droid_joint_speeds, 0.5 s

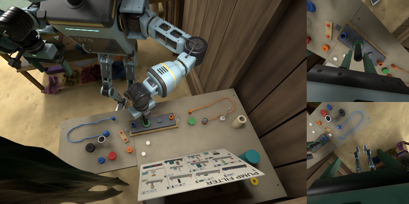R joints 130 7 -66 86 104 -116 85, 432 4 375, 0 0 -100, 0 -100 0, 110. L joints 109 64 -86 109 -94 90 91, 473 346 123, 1 1 -100, -72 69 0, 33. Torso joints 419. Base. Camera 794 486 889, -47 -13 -87, -17 98 -6

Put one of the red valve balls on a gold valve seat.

[0.00, 0.00, 0.00, 0.00, 0.00, 0.00, 0.00, 0.00, 0.19, -0.15, 0.14, -0.12, 0.17, 0.29, -0.19, 0.70, 0.000, 0.000, 0.000, 0.000]
